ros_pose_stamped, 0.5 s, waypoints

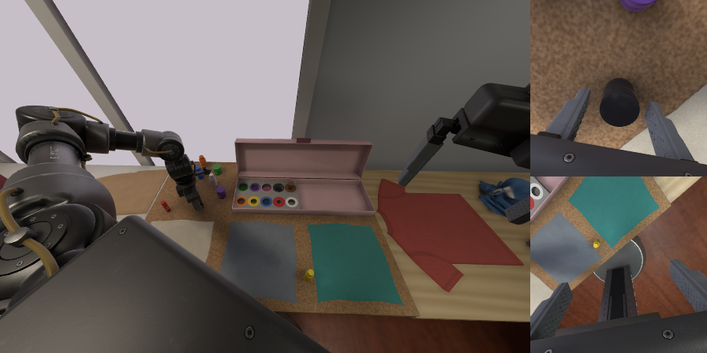R 371 -109 1280, 0 0 -100, 0 -100 0, 110. L 350 511 839, 0 0 -100, -52 -85 0, 63. Base. Head 30 47. Camera 119 40 1464, 59 34 -73, 50 -87 0
right_pose: {position: {x: 0.3710, y: -0.1088, z: 1.2796}, orientation: {x: -1.000, y: 0.000, z: 0.000, w: 0.001}}
right_gripper: {position: 0.1100}
left_pose: {position: {x: 0.3503, y: 0.5113, z: 0.8391}, orientation: {x: -0.963, y: 0.270, z: 0.001, w: 0.001}}
left_gripper: {position: 0.0630}
base: {forward: 0.0000, left: 0.0000, turn_left: 0.000}
head: {pan: 0.525, tilt: 0.819}

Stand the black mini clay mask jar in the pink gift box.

right_pose: {position: {x: 0.3710, y: -0.1089, z: 1.2796}, orientation: {x: -1.000, y: 0.000, z: 0.000, w: 0.001}}
left_pose: {position: {x: 0.3505, y: 0.5118, z: 0.8387}, orientation: {x: -0.963, y: 0.270, z: 0.001, w: 0.001}}
left_gripper: {position: 0.0464}
head: {pan: 0.524, tilt: 0.821}
